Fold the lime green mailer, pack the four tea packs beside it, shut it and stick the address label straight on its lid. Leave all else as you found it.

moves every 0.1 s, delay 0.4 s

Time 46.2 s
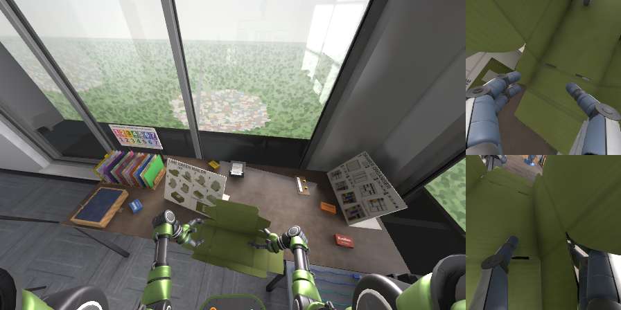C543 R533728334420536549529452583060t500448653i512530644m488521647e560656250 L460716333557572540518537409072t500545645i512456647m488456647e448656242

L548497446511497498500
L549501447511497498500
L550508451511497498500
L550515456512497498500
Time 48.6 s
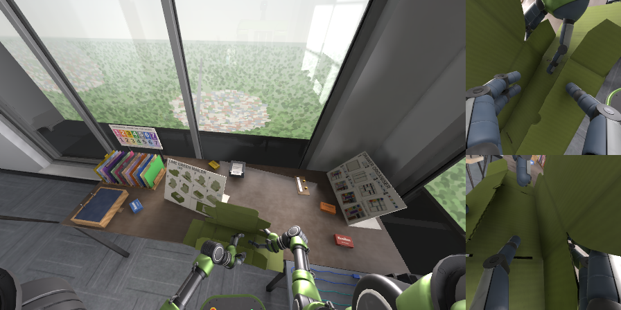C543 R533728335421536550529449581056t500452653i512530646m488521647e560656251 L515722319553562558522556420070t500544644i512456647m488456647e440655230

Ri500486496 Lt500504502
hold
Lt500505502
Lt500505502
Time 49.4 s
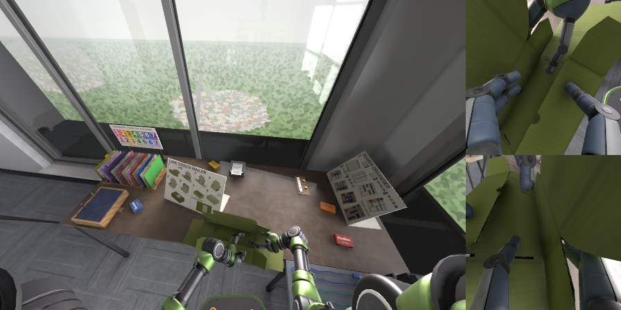C543 R533728336421536551529449581052t500453653i512522647m488521647e560656251 L515722320553563556521555419070t500543645i512456647m488456647e441656231

L502526513
R500507500 L502530514
R501502504 L501502504499500500500t500509502
Lt500511503
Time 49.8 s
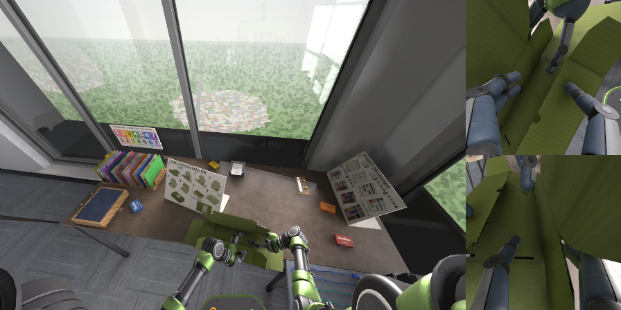C543 R533728336421536551529449581051t500453653i512522647m488521647e560656252 L516722321554563556521554418070t500543645i512456647m488456647e441656232

L501500504502499501500t500512503
Ri500506499 Lt500511501
Ri500509499
Ri500508498 Lt500507500
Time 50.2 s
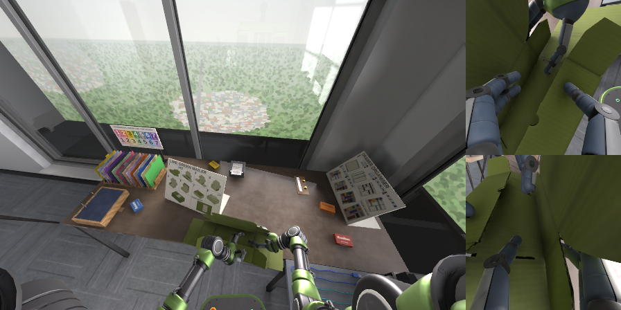C543 R533728336421536550529449581051t500452653i512520647m488521647e560656252 L515722321556565552520550416070t500543646i512456647m488456647e443656234

Ri500505498 L502506500t500506500
Ri500499498 Lt500504499
Ri500493499m500501500
Lt500503499
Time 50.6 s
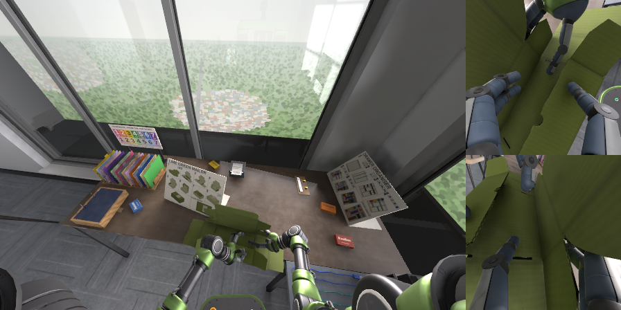C543 R533728335421536550529450582058t500450653i512529646m488521647e560656251 L515721320555564553520551417075t500548647i512456647m488456647e442656232

Ri500493502 Lt500502500
Ri500492502
Rt500499500i500497501m500499500 Lt500501500
Rt500501500i500512499 Lt500501500
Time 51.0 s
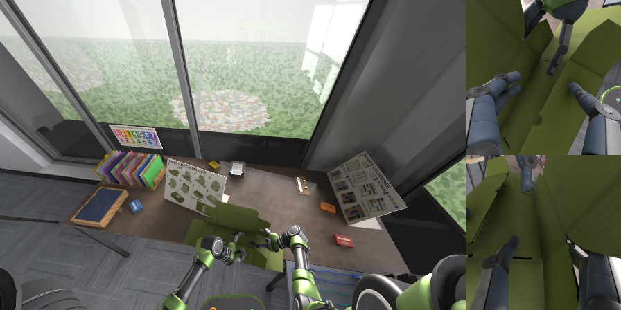C543 R533728335421536550529450582058t500450653i512529645m488522647e560656251 L515721320555564553520552417075t500549646i512456647m488456647e442656231

Rt500500499i500509498
Rt500499500i500508497 Lt500500501
Rt500499500i500508497 Lt500500501
Ri500509497 Lt500499500
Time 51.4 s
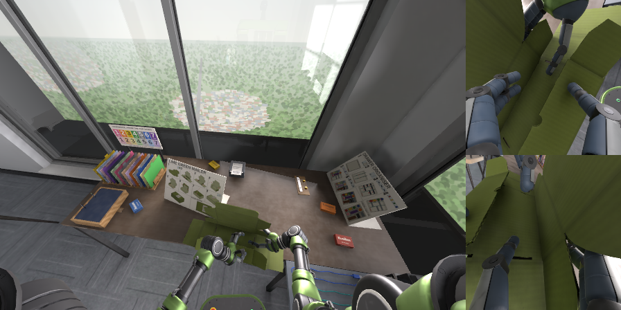C543 R533728335421536550529450582058t500451653i512530647m488521647e560656251 L515722320555564553520552417075t500548645i512456647m488456647e442656231

Ri500511498m500498499
Lt500499500
hold
Lt500499501
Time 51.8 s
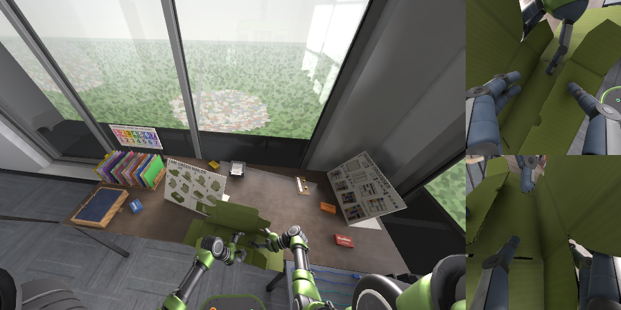C543 R533728335421536550529450582063t500451653i512541644m488522647e560656251 L515722320555564553520552417074t500547646i512456647m488456647e442656231

Lt500498501
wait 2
R500506500 L491494499505498501500
R500509500 L480484496507497500500t500498500
Ri500492503m500498500 L467478494504497500500t500497500
Rm500496500 L456476495499498499500
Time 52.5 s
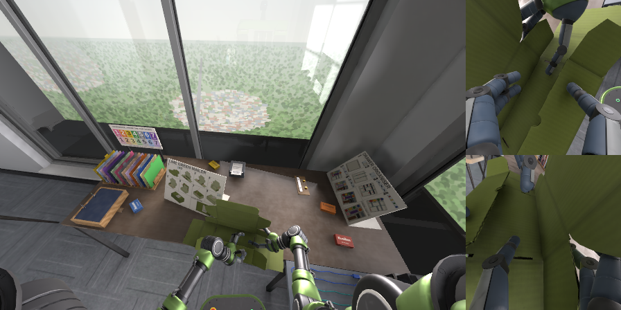C543 R533728335421536550529450582067t500451653i512549643m488522647e560656251 L515722320555564553520552417073t500547645i512456647m488456647e442656231

Rm500494500 L447477502495499498500
Rm500491499 L441479510493499497500
Rm500489497 L438484519493499497500
Ri500499500m500487496 L436490525493498498500
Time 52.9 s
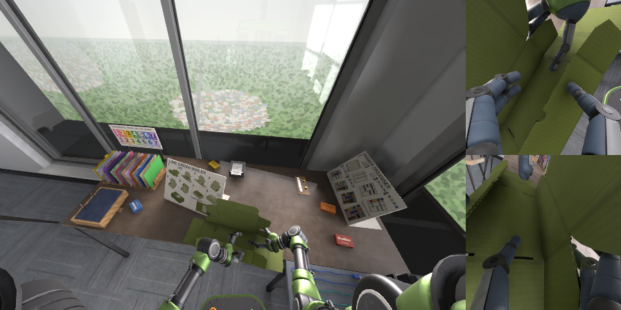C543 R533728335421535549529451582064t500453653i512546644m488524647e560656252 L509717319554562557522555419072t500546646i512456647m488456647e439654224

Rm500487495 L435496529493498499500t500501500
L437500530494497499500
L454501522
L474501513
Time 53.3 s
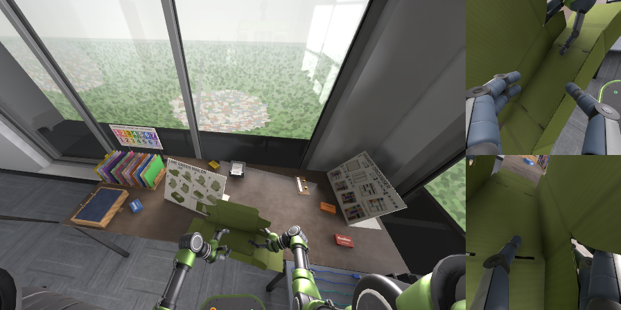C543 R533728335420535549529451582060t500454653i512541646m488522647e560656252 L490711322556564553525548416071t500544646i512456647m488456647e446655224

hold
L497500502499500501500
hold
hold
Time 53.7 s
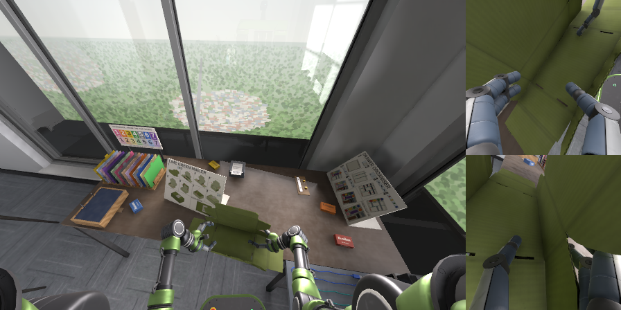C543 R533728335420535549529451582059t500454653i512541646m488520646e560656252 L473710330555566551527543414072t500545646i512456647m488456647e449656233

hold
L508507502494495501500
L515513504489491502500
L521519506484488502500
